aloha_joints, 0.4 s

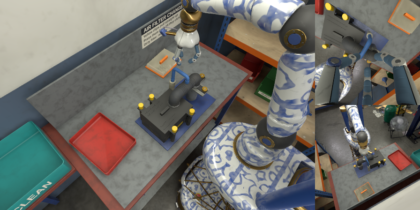R joints 5 14 -3 96 0 71 83, 485 -52 1144, -1 0 -100, 0 -100 0, 39, tips 0 -28 146, 24 13 147, -24 13 147. Torso joints 589. Base. Camera 160 459 1725, 36 -39 -85, -73 -69 1
[0.079, 0.236, -0.047, 1.672, 0.007, 1.245, 1.441, 0.28, 0.000, -0.028, 0.146, 0.024, 0.013, 0.147, -0.024, 0.013, 0.147, 0.589, 0.000, 0.000, 0.000]

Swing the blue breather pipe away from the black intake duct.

[0.079, 0.243, -0.048, 1.701, 0.007, 1.208, 1.438, 0.28, 0.000, -0.028, 0.146, 0.024, 0.013, 0.147, -0.024, 0.013, 0.147, 0.589, 0.000, 0.000, 0.000]
